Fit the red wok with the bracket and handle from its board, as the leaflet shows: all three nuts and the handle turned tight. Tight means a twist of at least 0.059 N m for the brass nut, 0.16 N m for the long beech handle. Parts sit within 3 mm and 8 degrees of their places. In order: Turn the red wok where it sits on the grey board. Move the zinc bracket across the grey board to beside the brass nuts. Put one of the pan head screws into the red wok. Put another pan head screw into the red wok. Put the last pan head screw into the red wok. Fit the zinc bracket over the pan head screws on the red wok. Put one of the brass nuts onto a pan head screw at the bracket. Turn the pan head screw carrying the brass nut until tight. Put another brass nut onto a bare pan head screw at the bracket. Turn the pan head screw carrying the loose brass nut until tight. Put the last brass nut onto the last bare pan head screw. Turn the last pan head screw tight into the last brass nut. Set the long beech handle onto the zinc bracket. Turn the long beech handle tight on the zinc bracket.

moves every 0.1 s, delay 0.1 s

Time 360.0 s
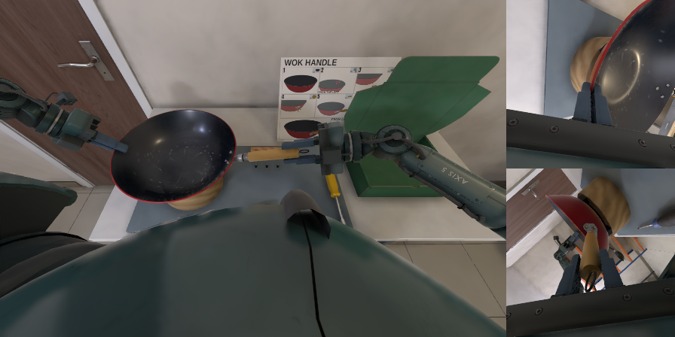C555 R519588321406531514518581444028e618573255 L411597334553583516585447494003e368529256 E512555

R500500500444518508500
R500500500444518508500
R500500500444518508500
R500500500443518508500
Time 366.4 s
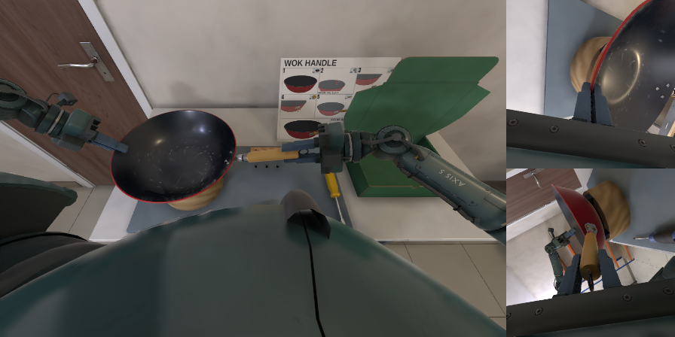C555 R519588321406531514524590463025e617576254 L411597334553583516585447494003e368529257 E512555

R499500500444518508500
R499500500443518508500
R499500500444518508500
R499500500443518508500
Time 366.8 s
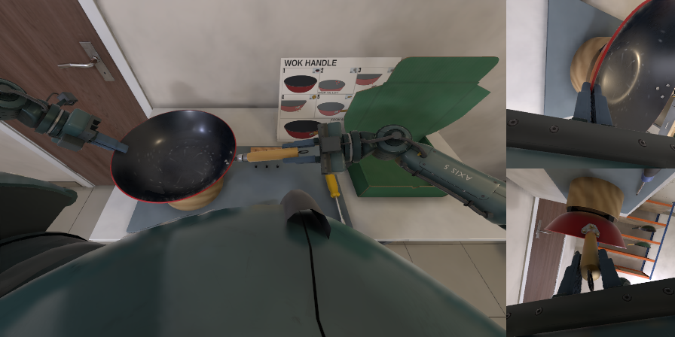C555 R519588321406532514497533406025e619570256 L411597334553583515585447494003e368529257 E512555

R499500500444518508500
R499500500445518508500
R499499500445518508500
R499499500447518508514
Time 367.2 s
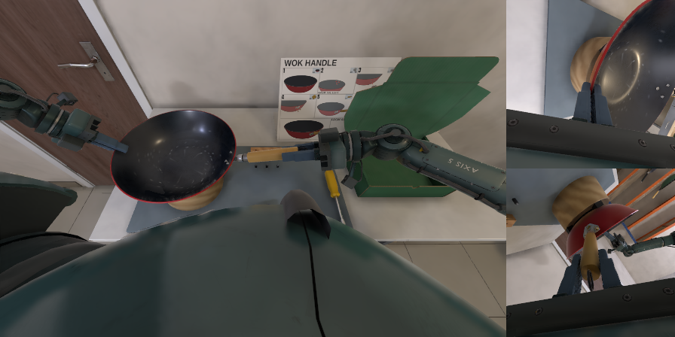C555 R519588321406532513472452417025e621563258 L411597334553583515585447494003e368529257 E512555

R499500501467511505500
hold
R500500500
R500500499504499500500
